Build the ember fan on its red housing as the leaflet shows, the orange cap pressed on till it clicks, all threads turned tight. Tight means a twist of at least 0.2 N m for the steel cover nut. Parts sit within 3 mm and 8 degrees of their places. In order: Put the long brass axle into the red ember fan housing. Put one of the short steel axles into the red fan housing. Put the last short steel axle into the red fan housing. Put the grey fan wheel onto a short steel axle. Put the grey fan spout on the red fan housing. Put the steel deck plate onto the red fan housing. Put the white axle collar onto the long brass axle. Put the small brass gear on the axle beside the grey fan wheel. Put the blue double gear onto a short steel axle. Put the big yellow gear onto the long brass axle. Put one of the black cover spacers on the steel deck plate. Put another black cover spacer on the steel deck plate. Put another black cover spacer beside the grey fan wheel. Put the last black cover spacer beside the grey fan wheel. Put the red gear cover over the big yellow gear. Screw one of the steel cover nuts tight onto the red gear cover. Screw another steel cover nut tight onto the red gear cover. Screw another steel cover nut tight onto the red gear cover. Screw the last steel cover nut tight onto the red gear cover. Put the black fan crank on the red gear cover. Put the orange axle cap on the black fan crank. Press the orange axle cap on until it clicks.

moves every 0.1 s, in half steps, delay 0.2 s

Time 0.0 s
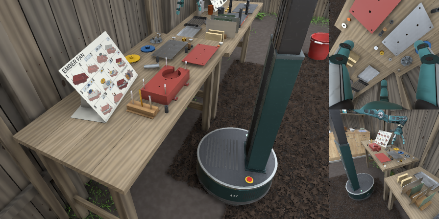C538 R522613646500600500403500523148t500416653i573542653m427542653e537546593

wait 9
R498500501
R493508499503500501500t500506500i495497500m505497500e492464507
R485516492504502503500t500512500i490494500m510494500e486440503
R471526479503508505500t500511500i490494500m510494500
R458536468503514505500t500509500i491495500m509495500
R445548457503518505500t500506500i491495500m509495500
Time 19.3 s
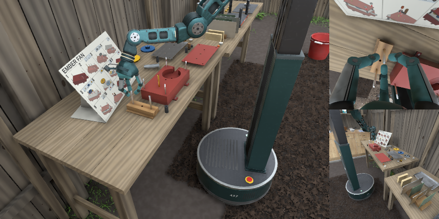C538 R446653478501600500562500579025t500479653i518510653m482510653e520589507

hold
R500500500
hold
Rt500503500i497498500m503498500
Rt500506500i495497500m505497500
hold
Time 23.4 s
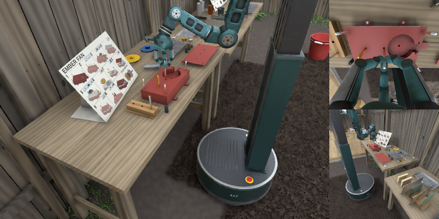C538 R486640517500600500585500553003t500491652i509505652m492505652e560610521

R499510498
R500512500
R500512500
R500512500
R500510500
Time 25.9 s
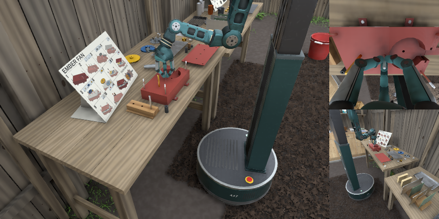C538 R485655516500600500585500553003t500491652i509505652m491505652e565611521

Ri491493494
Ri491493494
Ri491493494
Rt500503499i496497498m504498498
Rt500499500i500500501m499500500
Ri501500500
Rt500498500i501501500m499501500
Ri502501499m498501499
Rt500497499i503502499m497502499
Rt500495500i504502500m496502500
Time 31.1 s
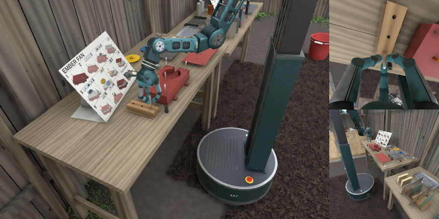C538 R468655466500600500568500573011t500487653i511506653m487507652e541602505

Rm504497500
Rt500503498i495497497m504498498
R500502500t500506496i491495494m508495495
Rt500508495i489494492m510494493
Ri490494493
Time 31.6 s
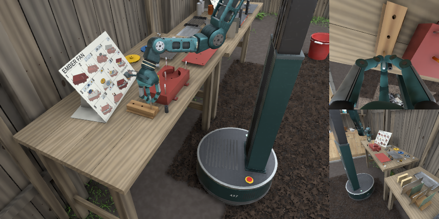C538 R468655466500600500568500573004t500490653i508505654m490506653e541602505

hold
hold
R500488500
R500476500
R500456500
R499438507
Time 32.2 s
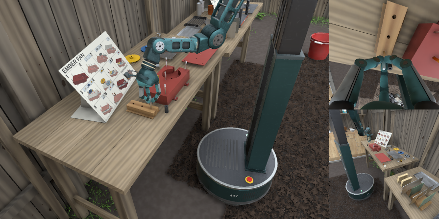C538 R468654466500600500568500573003t500491652i507504652m490506652e541602505

R497432533500506500500
R497438561500514500500
R497456588500520500500
R496474602501522502500
R500482609501520502500
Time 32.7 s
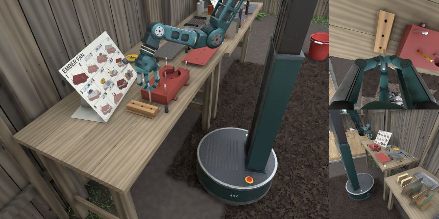C538 R467639475499600500573501568003t500491652i507504652m490506652e540603508

R503484607501520502500
R514488606501520502500
R525492605503520501500
R537496603503520501500
R548498597502520499500
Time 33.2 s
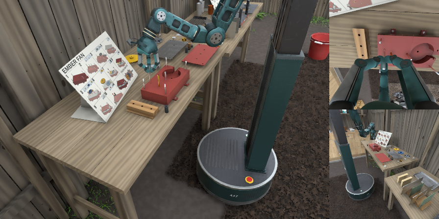C538 R469634503497600500585502553003t500491652i507504652m490506652e546606518

R561496588501520497500
R573498576501522497500
R578514560500522496500
R573532542498520496500
R548550522
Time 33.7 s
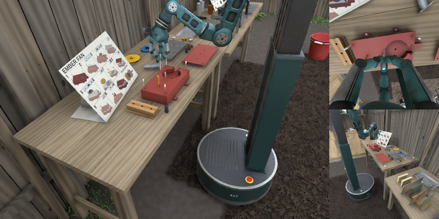C538 R484634527498600501593502536003t500491652i507504652m490506652e560610523

R518560508501504497500
R503552501
R497534499
R499516498i491495495
hold
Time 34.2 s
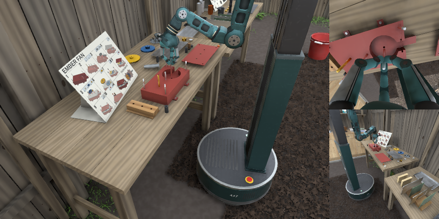C538 R493646531501600500596500529003t500491652i507504652m490506652e570612522

hold
hold
R498500501
R499504503498500501500
R499508503
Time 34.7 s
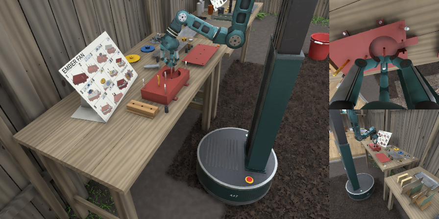C538 R493648531500600500596500529003t500491652i508504652m490506652e570612522

R501512502
R500512500
R500512500
R500512500
R500512500
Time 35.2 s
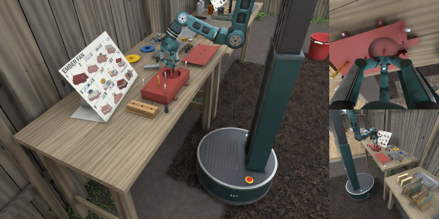C538 R493650531500600499596500529003t500491652i508504652m490506652e571612522

R500510500
R500510500
R500512500
R500512500
R500512500
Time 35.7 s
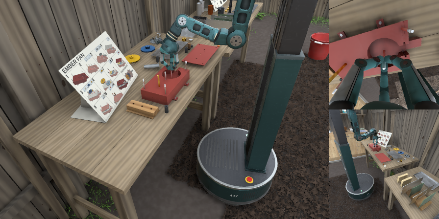C538 R493653531500600499596500529003t500491652i508504653m490506652e572612521

R500510500
hold
hold
R500500500
hold
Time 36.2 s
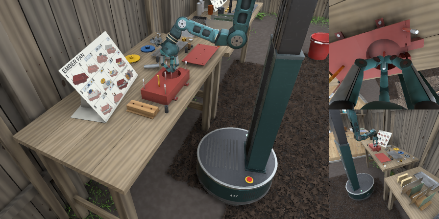C538 R493656531500600499596500529004t500490652i508504653m490506652e572612521

Rt500505497i493496496m507496496
Rt500502499i498499499m502498499
Rt500499500i501500500m499500500
Rt500499500i501501500m499501500
Rt500498500i501501500m498501500
Rt500498500i502501500m498501500
Rt500495500i506503500m496503500
Rt500495500
Rm498501500
hold
R500498500
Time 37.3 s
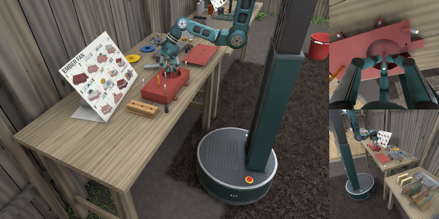C538 R493656531500600499596500529017t500484652i514508653m485509652e572612521

R500488500
R500476500t500497500i502501500m498501500
R500454500t500496500i504502500m497502500
R497436504
R484430525500506500500t500498500
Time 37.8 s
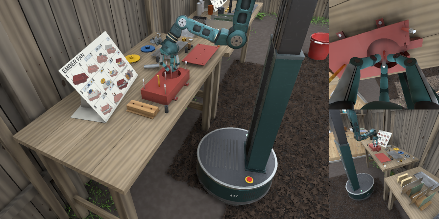C538 R493652531500600499596500529020t500481652i516509653m484509652e571612522

R466438550500512500500
R451460574500516500500
R444484589502518499500
R444502598502520499500
R449512596503518501500
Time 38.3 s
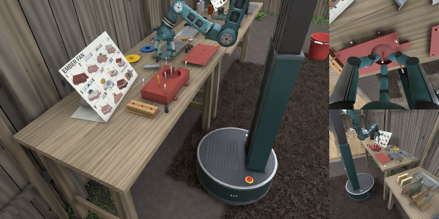C538 R485638543499600499598501520026t500479652i519511653m482511652e556609528

R460514585502516504500
R469512569502512504500
R478510548503508501500
R485506531503506501500
R492504515
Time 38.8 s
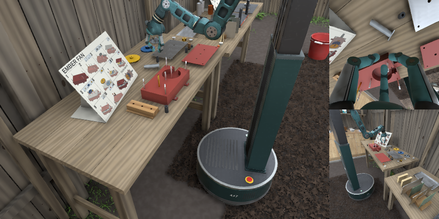C538 R474641565499600500600501506026t500479652i519511653m482511652e546605537

hold
R502500499
hold
hold
hold
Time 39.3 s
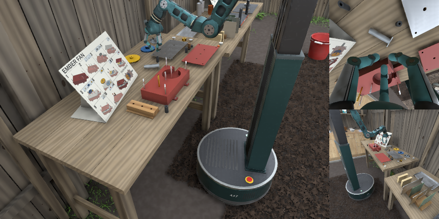C538 R473641568498600501600501504026t500479652i519511653m482511652e546604538

B500500498
B500500491
B500500480
B500500469
R501500502 B501500460
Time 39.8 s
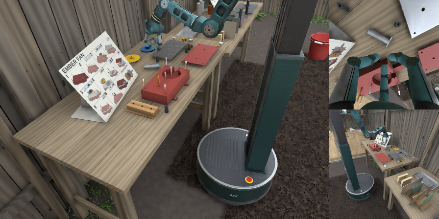C538 R474641571499600501600501502026t500479652i519511653m482511652e546604539

B501500451
R499500503 B501500443
B500500436
R501498502 B500500430
B501500425
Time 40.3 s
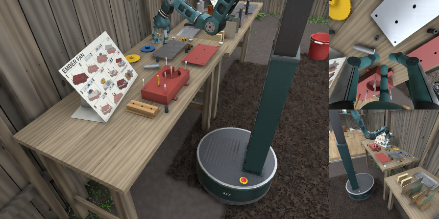C538 R486641594499600502599501483026t500479652i519511653m482511652e551604548

B501500421
B501500419
B501500417
B501500417
R503500499 B501500419
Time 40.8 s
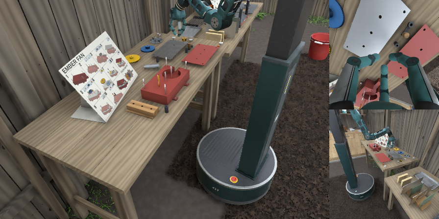C538 R513641622499600502589501455026t500479652i519511653m482511652e562604560

B501500423
R500500500 B501500427
B500500432
R498500499 B500500438
B501500446
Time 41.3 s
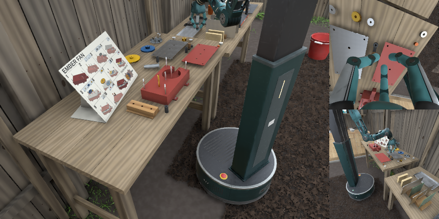C538 R546641642500600502574501432026t500479652i519511653m482511652e576604568

B501500455
R498500500 B500500464
B500500474
B500500484
R496500499
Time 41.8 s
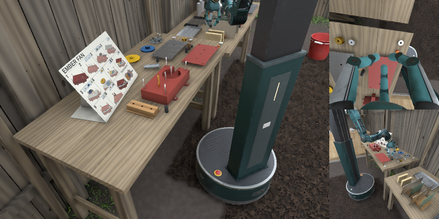C538 R566641648500600502562502422026t500479652i519511653m482511652e584604571

R496500500 B504500506
B510500519
B517500533
B523501544
R495502503 B529501555
